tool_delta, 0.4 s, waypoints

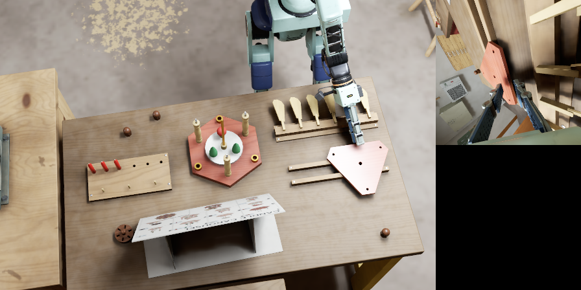R 385 1700 821, 28 63 -72, -10 77 63, 31. Base. Camera 1747, -4 90 43, 100 4 0

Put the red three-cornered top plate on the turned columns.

R504497517 B500500500
